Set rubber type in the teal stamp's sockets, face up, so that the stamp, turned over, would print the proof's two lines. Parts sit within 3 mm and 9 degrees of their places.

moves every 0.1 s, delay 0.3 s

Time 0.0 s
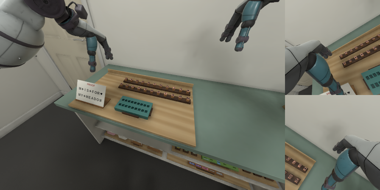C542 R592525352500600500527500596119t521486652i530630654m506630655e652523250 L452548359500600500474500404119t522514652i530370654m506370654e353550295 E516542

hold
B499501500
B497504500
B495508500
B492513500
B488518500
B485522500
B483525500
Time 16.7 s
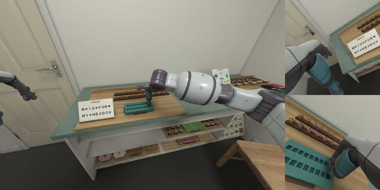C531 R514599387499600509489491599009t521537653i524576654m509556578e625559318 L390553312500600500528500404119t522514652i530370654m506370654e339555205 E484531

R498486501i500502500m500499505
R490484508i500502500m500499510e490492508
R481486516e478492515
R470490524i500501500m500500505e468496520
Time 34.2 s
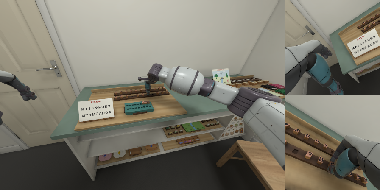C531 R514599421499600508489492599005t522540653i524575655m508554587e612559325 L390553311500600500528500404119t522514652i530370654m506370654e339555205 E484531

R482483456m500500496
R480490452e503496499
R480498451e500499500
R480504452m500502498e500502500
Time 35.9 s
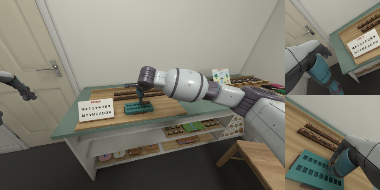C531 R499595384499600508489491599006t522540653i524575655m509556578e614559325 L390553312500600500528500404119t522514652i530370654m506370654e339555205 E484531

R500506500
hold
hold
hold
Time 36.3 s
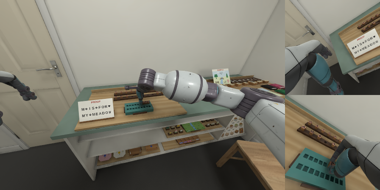C531 R499598384499600508489492599006t522540653i524575655m509556578e614560324 L390553312500600500528500404119t522514652i530370654m506370654e339555205 E484531

R500501500t500507498i501493498
Rt500502499i500498499
Rt500499500i500501500
hold
Rt500499500i500501500
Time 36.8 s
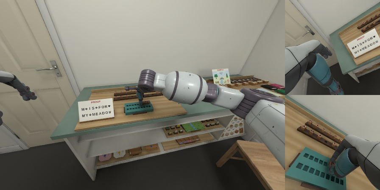C531 R499598384499600508489491599006t522540653i524575655m509556578e614560324 L390553312500600500528500404119t522514652i530370654m506370654e339555205 E484531

Ri500501500
R500498500t500497500i499503500
R500495500t500496500i499504500
R500491500i499504500m500500502
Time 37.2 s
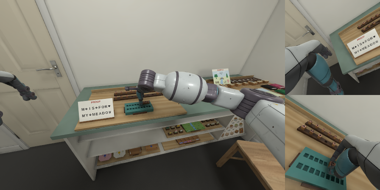C531 R499598384499600508489491599009t521538653i524577655m509556578e614560324 L390553312500600500528500404119t522514652i530370654m506370654e339555205 E484531

R498487501t500499500m500499504e499492502
R491485508i500501500m500498509e489490507
R483485516m500499505
R473490525m500499508
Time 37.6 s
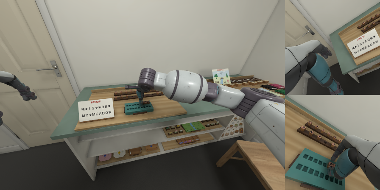C531 R499595385499600509489491599014t521534653i523582655m509556580e614559325 L390553312499600500528500404119t522514652i530370654m506370654e338555205 E484531

R468494531m500500507
R465498534e460497516
R464500534e460496514
R465503533t500499500e460499512
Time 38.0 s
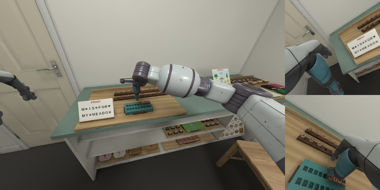C531 R491591392499600508489492599013t521535653i523582655m509554588e606557329 L390553312499600500528500404119t522514652i530370654m506370654e338555205 E484531

R468506530e463502510
R475510524e471504507
R483512517e480505504
R491514509e490506501
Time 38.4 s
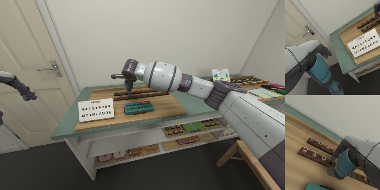C531 R476592407499600507489493599014t521534653i523582655m509554592e586556336 L390553312499600500528500404119t522514652i530370654m506370654e339555205 E484531

R497516503
R500516500
R501515500
R500509500
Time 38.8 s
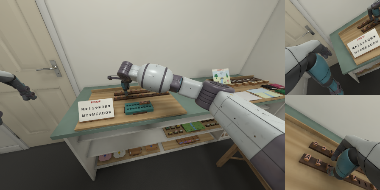C531 R471596412499600508489492599014t521534653i523582655m509554592e580557336 L390553312499600500528500404119t522514652i530370654m506370654e339555205 E484531

hold
hold
hold
Rt500501500i500497500
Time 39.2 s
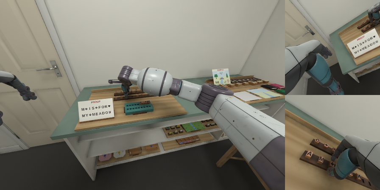C531 R471601412499600508489492599014t521534653i523582655m509554592e580560336 L390553312500600500528500404119t522514652i530370654m506370654e339555205 E484531

Rt500504500i500494500
Ri501494500
Rt500504500i501493500
Rt500504500i501494500
Rt500499500i500498499
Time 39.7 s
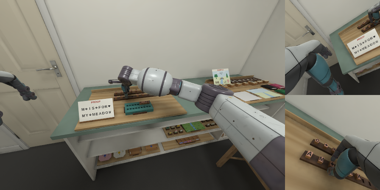C531 R471601412499600508489492599009t521537653i523577655m509554592e580560336 L390553312500600500528500404119t522514652i530370654m506370654e339555205 E484531

Rt501503499i501495498m500500499
Rt501508498i501492497m500500496
Rt501511497i501490497
R500496500m500500496
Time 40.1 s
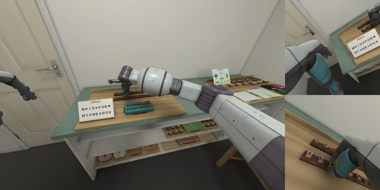C531 R471601412499600508489492599008t521537653i524575655m509554592e580560336 L390553312500600500528500404119t522514652i530370654m506370654e338555205 E484531

R501490499t501510497m500500496
R503481496i502490497m500500496
R508475491m500500496e509487500
R516473480m500500496e521486497
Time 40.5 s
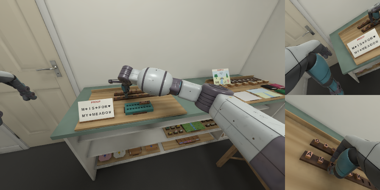C531 R471599411499600508489492599005t522538653i524574655m509555587e580560336 L390553312500600500528500404119t522514652i530370654m506370654e339555205 E484531

R525478470e533490493
R532486464m500500496e538496490
R534494461e540499488
R533502461e540503486
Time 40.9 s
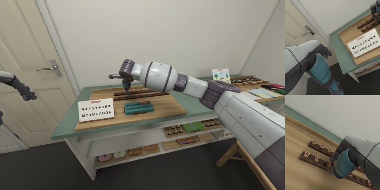C531 R475591406499600509489491599005t522539652i524574655m509555583e585556336 L390553312500600500528500404119t522514652i530370654m506370654e339555205 E484531

R530507464i501490497m500501498e536504486
R524511472e527505488
R516514480e519505491
R508513490
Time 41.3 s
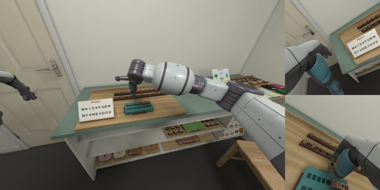C531 R489588390498600510489490599005t522539652i524574655m509555580e601555331 L390553312500600500528500404119t522514652i530370654m506370654e338555205 E484531

R502510497
hold
hold
R500500500
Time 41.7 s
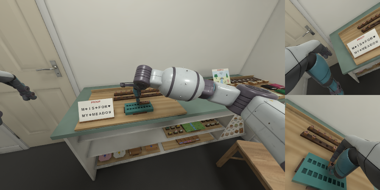C531 R495593383499600509489491599006t522539652i524574655m509556578e610558327 L390553312500600500528500404119t522514652i530370654m506370654e338555205 E484531

hold
R500501500
R501504500
R501506500
R501506500
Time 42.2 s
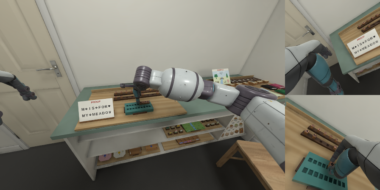C531 R494594383499600508489491599006t522539652i524574655m509556578e610558327 L390553312500600500528500404119t522514652i530370654m506370654e338555205 E484531

R500505500
R500505500
R500505500
R500504500
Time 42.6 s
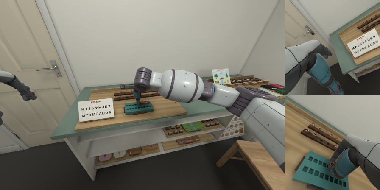C531 R495596383499600508489492599006t522539652i524574655m509556578e610559327 L390553312500600500528500404119t522514652i530370654m506370654e338555205 E484531

hold
hold
hold
Rt501505499i501495499
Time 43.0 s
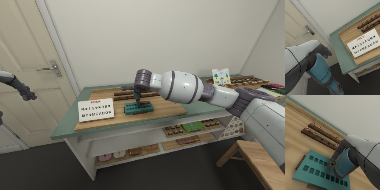C531 R495598383499600508489491599006t522539652i524574655m509556578e610560326 L390553312500600500528500404119t522514652i530370654m506370654e339555205 E484531

R500501500t500499500i500499500
Ri500501500
Rt500499500
Rt500499500i500501500
Ri500501500
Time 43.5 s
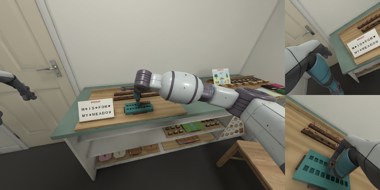C531 R495598383499600508489491599008t522537653i524575655m509556578e610560326 L390553312500600500528500404119t522514652i530370654m506370654e339555205 E484531

R500498500t500496500i499503500
R500495500t500497500
R500490500i499504500m500500502
R499487502i500504499m500496505
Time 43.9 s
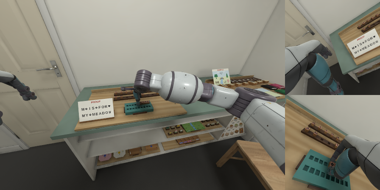C531 R495598383499600508489492599010t521536653i524576655m509556578e610560326 L390553312500600500528500404119t522514652i530370654m506370654e339555205 E484531

R499484513t500501501i500503500m500500507
R498485527m500498507e492490505
R497490541m500501509e487491507
R497496549e483495508
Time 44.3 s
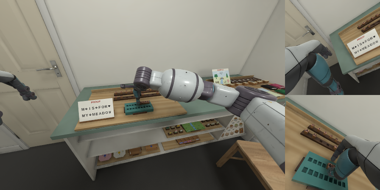C531 R494593385499600509489491599013t521533653i523581655m509553583e609558327 L390553312499600500528500404119t522514652i530370654m506370654e338555205 E484531

R497501552m500502504e481500508
R497505550m500501502e482501507
R497510540e485504505
R498514528e490505503
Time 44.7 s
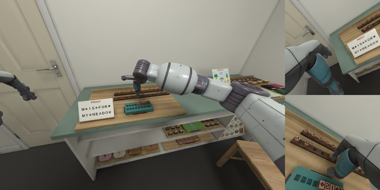C531 R493590401499600508489492599013t521534654i523582655m509554591e605556329 L390553312499600500528500404119t522514652i530370654m506370654e339555205 E484531

R499516514
R500517504
R501516500
R501514500
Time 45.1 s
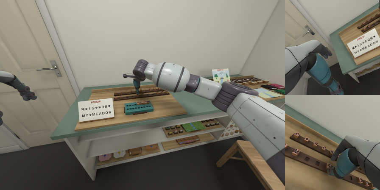C531 R492595416499600508489492599014t521534654i523582655m509555592e597557332 L390553312499600500528500404119t522514652i530370654m506370654e339555205 E484531

R500509500
hold
hold
R500500500
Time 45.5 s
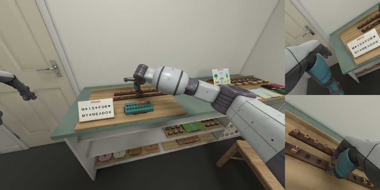C531 R492601416499600508489492599014t521534654i523582655m509555592e597560332 L390553312499600500528500404119t522514652i530370654m506370654e338555205 E484531

Rt500503500i500497500
Rt500506500i500494500
Rt500506500i500494500
Rt500506500i501494500
Rt500502499i500498499
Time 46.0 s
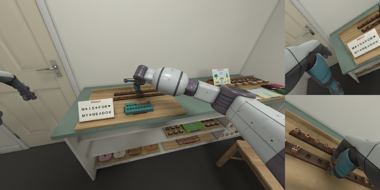C531 R492601416499600508489492599012t521536654i523581655m509555592e597560331 L390553312500600500528500404119t522514652i530370654m506370654e339555205 E484531

Rt500505498i501494498m500500499
Rt501509497i502490497m500499496
Rt501511497i502489497
R500499500m500500496
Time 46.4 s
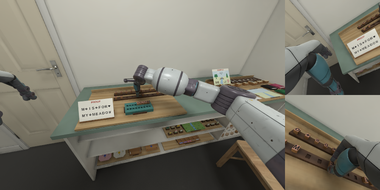C531 R492601416499600508489492599006t521539654i523577655m509555592e597560331 L390553312500600500528500404119t522514652i530370654m506370654e339555205 E484531

R500495500t501511497m500500496
R500490499m500500496
R500482496m500500496
R500477490e504488500
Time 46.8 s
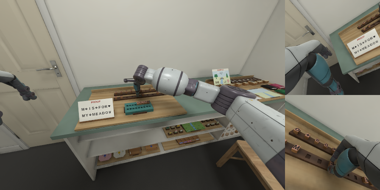C531 R492600416499600508489492599005t521540653i524575655m509554587e597560331 L390553312500600500528500404119t522514652i530370654m506370654e339555205 E484531

R499475477m500500496e507487499
R497477464e511490497
R496486455m500500496e512496496
R496494452e511499496
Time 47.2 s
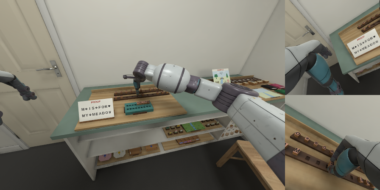C531 R492592412499600509489491599004t521540653i524575655m509554583e599556331 L390553312500600500528500404119t522514652i530370654m506370654e339555205 E484531

R497502453m500501498e510502496
R497507456e508504496
R498512466e505505497
R498513477
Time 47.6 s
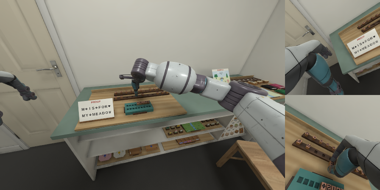C531 R491588393499600509489490599005t521540653i524575655m509555579e604555330 L390553312500600500528500404119t522514652i530370654m506370654e339555205 E484531

R499512489
R499509496
R500506500
hold
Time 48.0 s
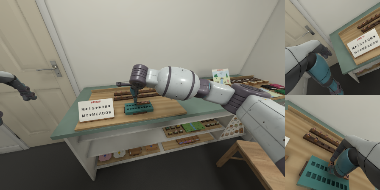C531 R490592383499600509489491599005t521540653i524575655m509555579e606557329 L390553312500600500528500404119t522514652i530370654m506370654e338555205 E484531

R500500500
hold
hold
hold
R500503499
